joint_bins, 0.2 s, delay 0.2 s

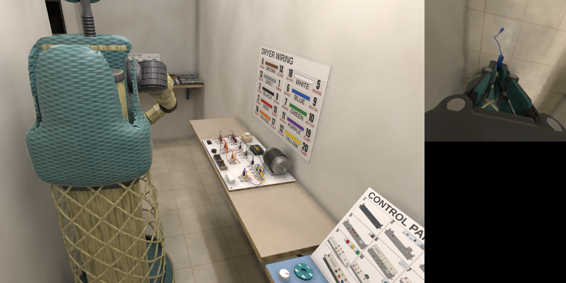R joints 61 11 58 95 53 60 102, 454 106 553, 0 0 -100, -1 -100 0, 7. Torso joints 767. Base. Camera -1115 -266 1589, 88 -17 -45, -18 -98 3

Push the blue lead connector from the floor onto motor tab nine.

126 128 128 126 127 127 127 12 140 128 128 128
